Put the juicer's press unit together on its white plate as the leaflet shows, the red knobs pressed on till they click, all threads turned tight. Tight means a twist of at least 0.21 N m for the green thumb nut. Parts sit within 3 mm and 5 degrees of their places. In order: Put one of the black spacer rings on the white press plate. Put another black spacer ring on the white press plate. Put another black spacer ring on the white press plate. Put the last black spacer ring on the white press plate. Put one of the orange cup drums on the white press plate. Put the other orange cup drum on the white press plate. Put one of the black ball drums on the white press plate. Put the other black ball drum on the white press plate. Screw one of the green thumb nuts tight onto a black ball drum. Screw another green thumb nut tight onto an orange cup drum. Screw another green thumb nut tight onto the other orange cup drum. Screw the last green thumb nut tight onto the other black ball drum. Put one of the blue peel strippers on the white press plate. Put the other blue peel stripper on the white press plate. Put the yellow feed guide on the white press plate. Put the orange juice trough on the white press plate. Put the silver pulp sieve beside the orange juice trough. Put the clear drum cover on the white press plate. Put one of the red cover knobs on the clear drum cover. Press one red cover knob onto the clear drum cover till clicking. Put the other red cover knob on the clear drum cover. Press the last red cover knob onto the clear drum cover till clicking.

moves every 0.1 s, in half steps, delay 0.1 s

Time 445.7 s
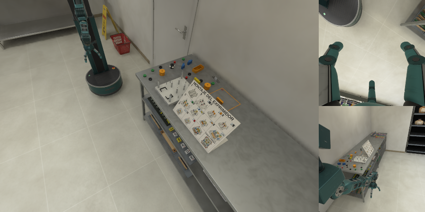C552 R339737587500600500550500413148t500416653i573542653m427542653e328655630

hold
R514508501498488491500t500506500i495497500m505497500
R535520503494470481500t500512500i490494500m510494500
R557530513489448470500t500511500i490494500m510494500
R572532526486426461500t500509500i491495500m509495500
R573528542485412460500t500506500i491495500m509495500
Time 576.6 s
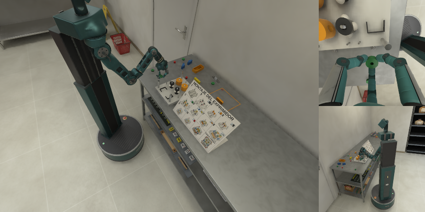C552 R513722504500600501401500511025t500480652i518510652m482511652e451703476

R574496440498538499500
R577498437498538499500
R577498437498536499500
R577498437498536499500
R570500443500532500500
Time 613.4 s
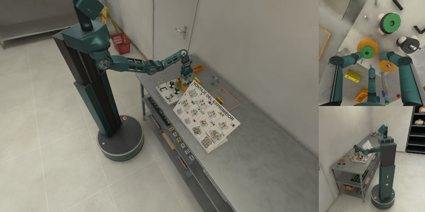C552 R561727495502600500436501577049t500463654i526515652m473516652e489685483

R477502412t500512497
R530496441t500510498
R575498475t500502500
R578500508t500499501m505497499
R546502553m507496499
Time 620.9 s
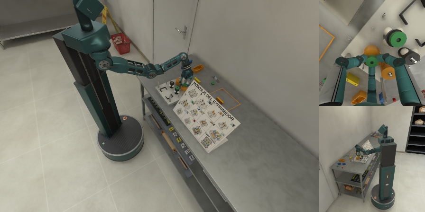C552 R562728488500600500433500574024t500479652i518510652m483510652e489687479

hold
hold
R496498500500524500500
R496498500500548500500
R497498501500560500500
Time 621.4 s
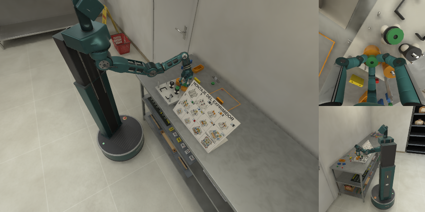C552 R562728488500600500443500582024t500479652i518510652m483510652e491684480

R497498501502558501500
R496498500500538500500
Rm523488486
hold
hold
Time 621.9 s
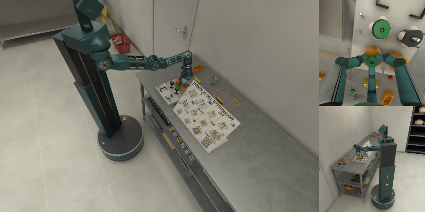C552 R562728488500600499475501597024t500479652i518510653m483510652e495672482

Rt500514494i480488489m519490490
Rt500505498i493496497m507496497
Rt500499500i501500500m501500500
Rt500499500i502501500m500500499
Rt500498500i502501500m499500500
R500500500502496501500t500501500i500500499m501499500
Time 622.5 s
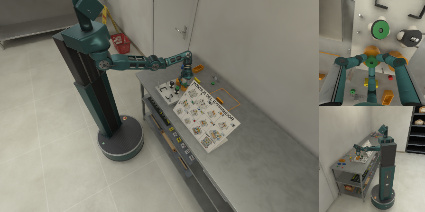C552 R561728488500600499476501597028t500477652i519511653m481511653e495672482

R500500500502470501500t500498499i502501500m498501500
R500500500500442500500t500497499i503502500m498501499
R498502499498424499500
R500500500500410500500t500499500i503502500m498501500
R498500499500400500500m498501501
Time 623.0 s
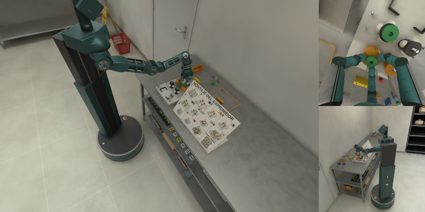C552 R561728488500600500443500583034t500473651i522512653m479512652e491684480

R499500497501396498500t500500501m498501501
R499500497501408498500t500501501i496498500m502499500
R501500498500446500500t500503501m504497500
R500500500500480500500t500504500i495497500
Rt500505500i495497500m504498500
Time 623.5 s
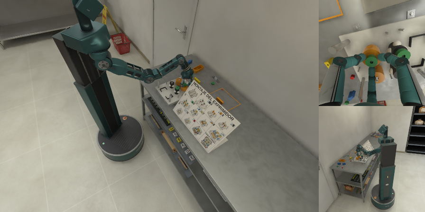C552 R561728488500600500402500519033t500474652i521512653m479512652e486696474

Rt500505500i495497500m504497500
Rt500502500i497498499m503498499
R500500500500508500500t500509496i487493493m512493494
R500502500500530500500t500517491i478488486m521488487
R500500500500552500500t500514493i481489489m518490490
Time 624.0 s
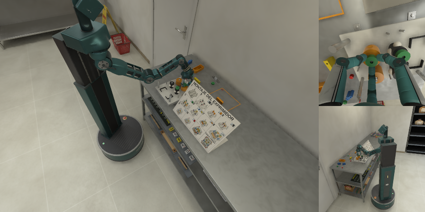C552 R561728488500600500402500519026t500478653i518511653m482510653e486696474

R500498500500562500500t500515493i480489489m519489489
R498498499499564502500t500516492i477487486m521488487
R496498498499566502500t500518491i474485483m522487486
R497498501500558500500m524486485
R500498504499536497500i477487485
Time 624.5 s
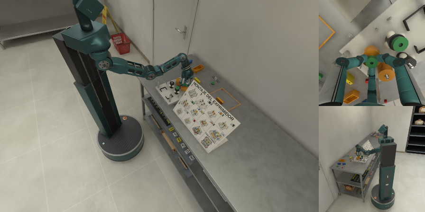C552 R561728487500600500424500565024t500480651i517510652m481511652e488690478

Rm526485484
R503498499500504500500t500520490i478488486m523487485
hold
hold
R503498499500526500500
